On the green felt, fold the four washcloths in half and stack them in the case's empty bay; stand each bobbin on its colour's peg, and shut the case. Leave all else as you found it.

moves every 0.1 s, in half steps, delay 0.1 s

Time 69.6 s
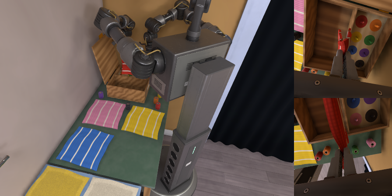C541 R509680552500600500519500598005e559588579 L465681561500600500519500598004e444588507

hold
hold
hold
hold
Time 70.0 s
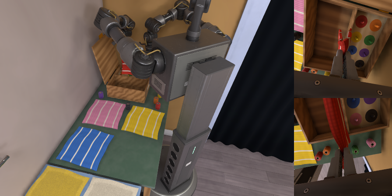C541 R509681552500600500519500598005e559588579 L465681561500600500519500598004e444588507

hold
hold
hold
hold
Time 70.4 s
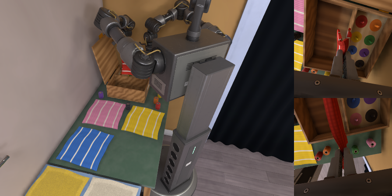C541 R509681552500600500519500598005e559588579 L465681561500600500519500598004e444588507

hold
hold
hold
hold
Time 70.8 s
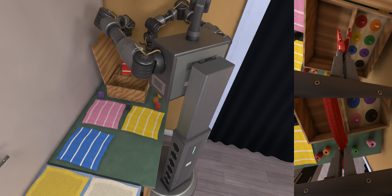C541 R509681552500600500519500598005e559588579 L465681561500600500519500598004e444588507

hold
hold
hold
hold
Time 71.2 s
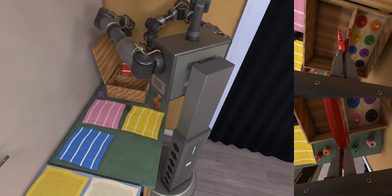C541 R509681552500600500519500598005e559588579 L465681561500600500519500598004e444588507

hold
hold
hold
hold
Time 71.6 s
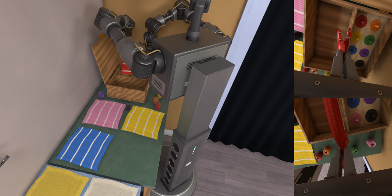C541 R509681552500600500519500598005e559588579 L465681561500600500519500598004e444588507

hold
hold
hold
hold
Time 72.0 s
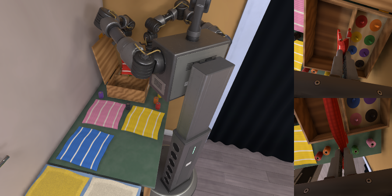C541 R509681552500600500519500598005e559588579 L465681561500600500519500598004e444588507

R480500481 L480500481500500500500
R460500461500502500500 L462500462500502500500
R449500448 L448500450
R449500446 L449500448
R456502452 L456500452
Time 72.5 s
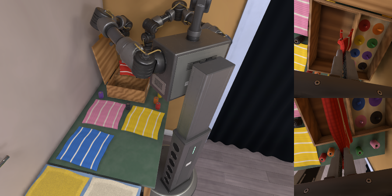C541 R503681545500600500520500598005e550589573 L458681554500600500520500598004e436588500

R465504458 L465502458
R472504462 L472502462
R477504461 L476504463500500500500
R479508462 L479508462
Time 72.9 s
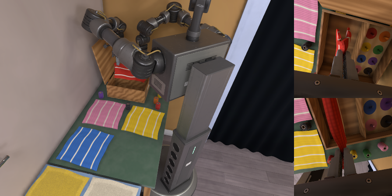C541 R496681537500600500520500598005e543591566 L452681546500600500520500598004e429587493

R481516462e473508475 L481518462
R485528468e475514477 L485526468
R490534475 L490534473
R495540480 L495540480
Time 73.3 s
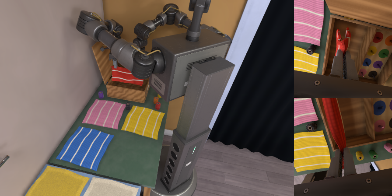C541 R492685530500600500520500598005e538593562 L448685539500600500520500598004e424590489

R498544485 L496544484
R499546489 L497546489
R499548489 L498548491
R499550489 L498550491
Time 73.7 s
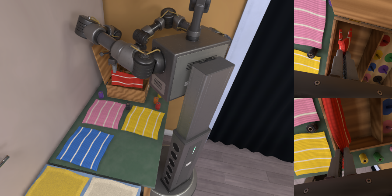C541 R491693527500600500520500598005e536600560 L447693536500600500520500598004e423596488

R499548489 L498548491
R499544489 L499544489
R499540489 L497540487
R497538487 L498538485
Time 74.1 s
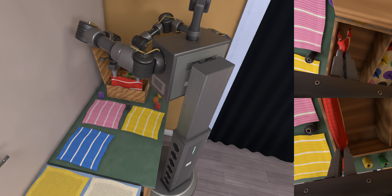C541 R491703525500600500520500598005e534607559 L447702534500600500520500598004e422602488

R497534487 L497536487
R499532487 L499532489
R500528492 L500528494
R502526500 L500524500
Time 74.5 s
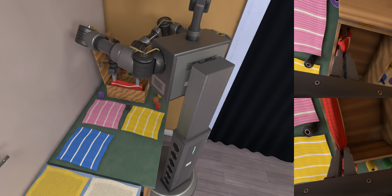C541 R491709523500600500520500598005e532612557 L447709532500600500520500598004e421606488

R503522511 L502522509
R505520520e509528513 L504520517
R506520524 L506518524
R506520526 L508520527
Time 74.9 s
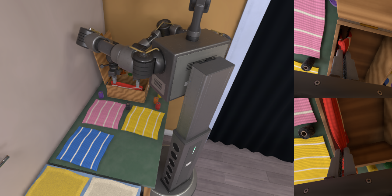C541 R491713524500600500520500598005e533615558 L447713533500600500520500598004e422609489

R506522526 L507524529
R506526526 L505526528
R507528529 L505528528
R507528531 L507528529
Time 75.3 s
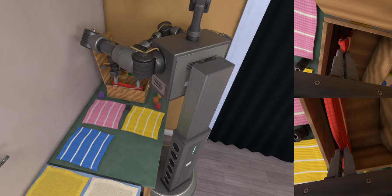C541 R492718530500600500520500598005e536620561 L448718539500600500520500598004e427613495

R507528529 L507526529
R505518520 L505518520
hold
hold
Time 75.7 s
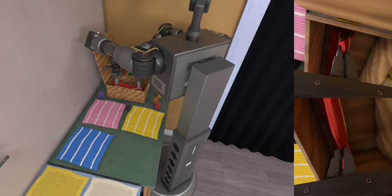C541 R493723535500600500520500598005e538622563 L449723544500600500520500598004e430617498

hold
hold
L500498502
R501502502 L501500504
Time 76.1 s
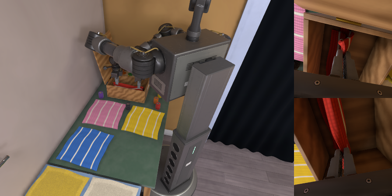C541 R493723535500600500520500598005e538622563 L449723544500600500520500598004e430617498

R503510513 L503510513
R506522524 L504522524
R507528531 L507528531
R507530531 L508530533
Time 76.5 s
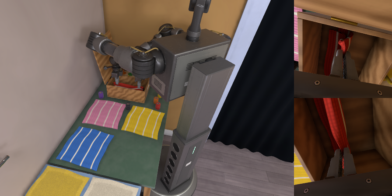C541 R494725538500600500520500598005e539624564 L450725547500600500520500598004e433620501

R505526530 L507526531
R506524526 L506526524
R507524522 L505522522
R505522520 L505522520
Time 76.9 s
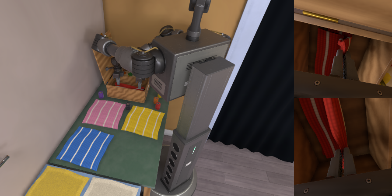C541 R495730543500600500520500598005e541628565 L451730552500600500520500598004e438624505

R505522520 L503522519
R505520520 L503522519
R504520517e511522505 L504520517
R504518516e513524505 L504518516
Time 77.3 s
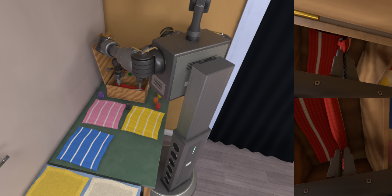C541 R496735547500600500520500598005e542631566 L452735556500600500520500598004e443628508

R503518513 L503516513
R503514511 L501514513
R500510506 L502510507
hold
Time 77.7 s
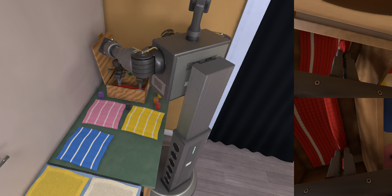C541 R496738550500600500520500598005e544634566 L452738559500600500520500598004e446631510

R500500500
hold
hold
R501500502507502498500 L500500506506502500500
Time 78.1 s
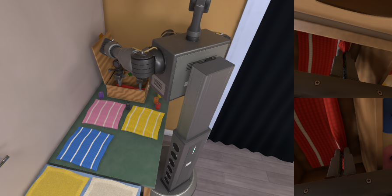C541 R496738550500600500520500598005e544634566 L452738559500600500520500598004e446631510

R500502506513504497500 L501502513513504497500
R500500506515506498500 L502502517516506496500
R500500506513506497500e491508487 L503500513516504496500
R503500505511504497500 L503498511511504499500
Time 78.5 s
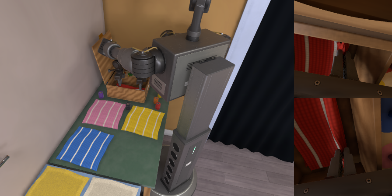C541 R496738551501600507522493597005e542634564 L453738561502600507523493597004e443631507

R503502505e496516491 L504500509507502498500
R501500502504500499500 L502500507504502499500
hold
hold
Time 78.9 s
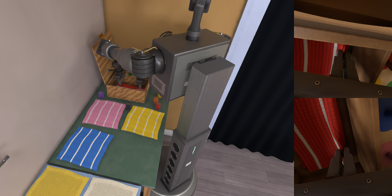C541 R497738552503599512523488596005e541636563 L453738562503599512524488596004e442631506

hold
L500500500500500500510
L500500500500500500504
R502500500500500500506 L502500500500500500504
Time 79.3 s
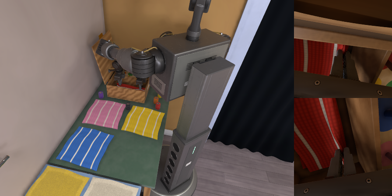C541 R497738552503599512523488596005e541636563 L453738562503599512524488596014e442631506

hold
L500498498
hold
hold
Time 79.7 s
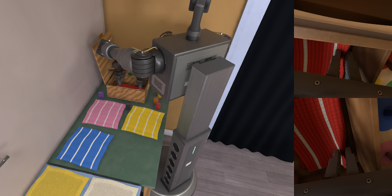C541 R497738552503599512523488596011e541636563 L453738562503599512524488596012e441631506

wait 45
R500498500500500500505 L500500500500500500505
hold
hold
L502498500
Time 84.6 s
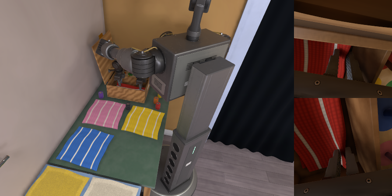C541 R497738552503599512523488596016e541636563 L453738562503599512524488596017e441631506

hold
R500494498 L500494500
R499488498498500501504 L499490498498500500504
R499480496 L499480496498500501500
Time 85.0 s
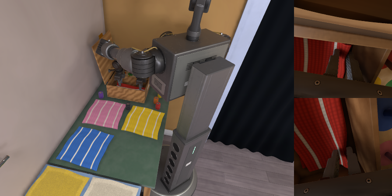C541 R497738551503599512523488596020e541635563 L453738562503599512524488596021e441630506

R499474496496500501500 L500472492496498501500
R500466492496500501500 L498464491496498501500
R500458494494498500504 L497458489494498500504
R498452491493498502500 L497452489493498502500
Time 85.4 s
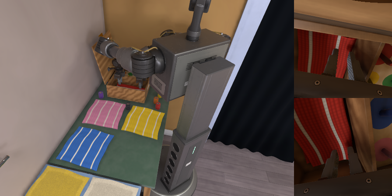C541 R496732550502600509523491597024e543632566 L453732561502600509523490597025e439625506

R498452491493498502500 L499452487493498502500
R498468491 L500468492
hold
R500498498499500498500 L500500498498500500500
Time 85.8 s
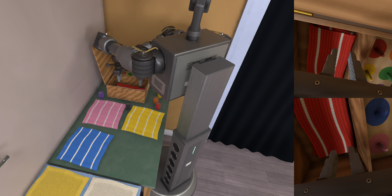C541 R496725549501600506522494597024e544628568 L452725559501600506522494597025e438620506

R500500500
L500500500
hold
R500488498498500501503 L500486498498500500503
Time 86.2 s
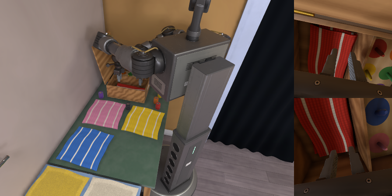C541 R496725549502600505522495597024e544628568 L452725559501600505522495597025e439620506

R501466494 L501466494496500501500
R500450492495500503506 L500448490495500503503
R501444488493498502500 L501444486493500502500
R505452487494498500500e505464512 L502450482494498500500
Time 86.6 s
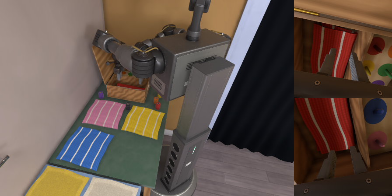C541 R496718548500600503522497597030e545623571 L452718558500600503522497597030e438614506

R505458487496498501500e504462509 L504460483
R506470485498496500505e498466501 L503470480498496501505
R506476485498494500500e500476502 L503476478498494500500
R508482485498490500500 L507480473500492500500
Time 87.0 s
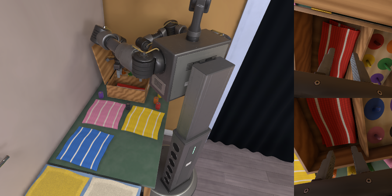C541 R497711545500600500520500598035e546617572 L453711554500600500520500598035e436609504

R512486486500488500500 L508486467500488500500
R515484489500484500505 L511486464500484500505
R517488488500482500500 L512488460498480500500
R519488490500478500500 L515488454500478500500
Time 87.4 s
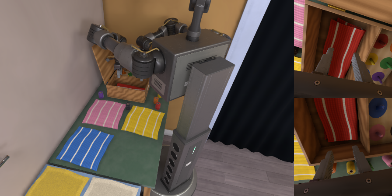C541 R499708543500600500513500599040e546615572 L454708549500600500513500599040e432607501

R519492490500474500500 L518490451500476500500
R521494491500472500504 L521492448500472500505
R521496489500470500500 L522496444500470500500
R516496492500476500500 L520498453498476500500
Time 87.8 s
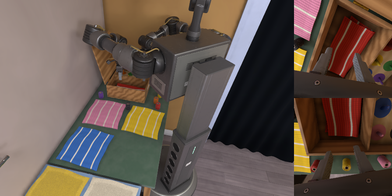C541 R503706541500600500494500600044e548613574 L458706539500600500494500600045e426607495

L511500474498486500500
hold
L500500500500500500500
hold
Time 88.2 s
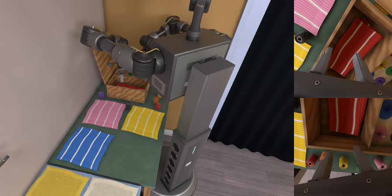C541 R505706540500600500486500599044e548613574 L460706534500600500486500599045e425607494

hold
hold
B500500506
B500500516
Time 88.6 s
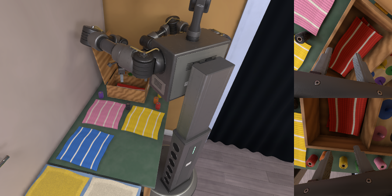C541 R505706540500600500486500599044e548613574 L460706534500600500486500599045e425607493

B500500529
L497500497 B500500541
R497500497 L497500495 B500500552
L497500495 B500500561
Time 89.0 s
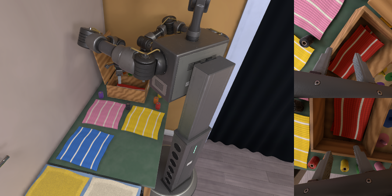C541 R497706535500600500477500597044e535613572 L453706525500600500477500597045e422607478

R499500498500498498500 B500500569
R500500498 B500500576
L500500498500498500500 B500500579
B500500581
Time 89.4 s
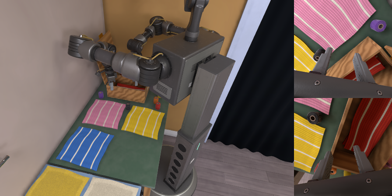C541 R482706520500600500458500591044e510613563 L441706501500600500458500591045e419607448

B500500582
B500500584
B500500581
B500500575
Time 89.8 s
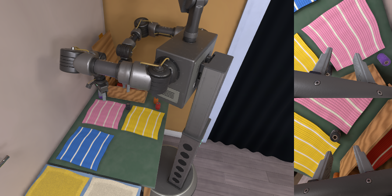C541 R468706499501600500438500578044e486613548 L433706471500600500438500578045e424607415

B500500568
B500500559
B500500551
B500500540
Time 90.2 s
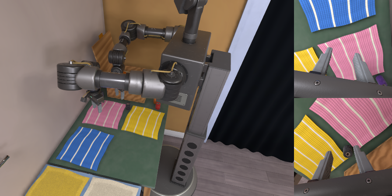C541 R461706480501600500424500565044e471613533 L432706446500600500424500565045e433607391

R501500502 B500500529
L500500502 B500500516
R501500504 L500500506500502500500
L500500506e500490508
